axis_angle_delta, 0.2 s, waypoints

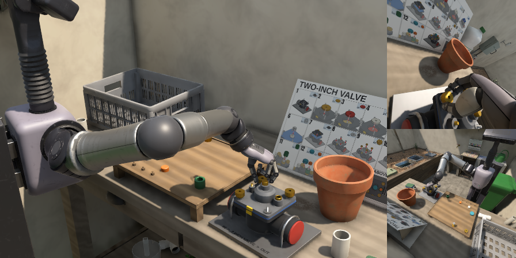R 516 -318 121, 0 0 -100, 73 -68 0, 16, tips 8 26 104, 20 54 105, 3 54 104, -9 36 47. Base. Camera -179 -1133 768, 47 78 -42, 85 -53 -4

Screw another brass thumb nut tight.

position: 0.0 -0.1 0.0; rotation: -0.11 0.07 -0.99 3.5; gripper: 0.1; thumb: 1.3 3.2 -1.6; index: -0.3 -1.6 -0.6; middle: 0.2 -1.6 -0.7; ring: 0.0 0.1 0.0
base: 0.0 0.0 0.0
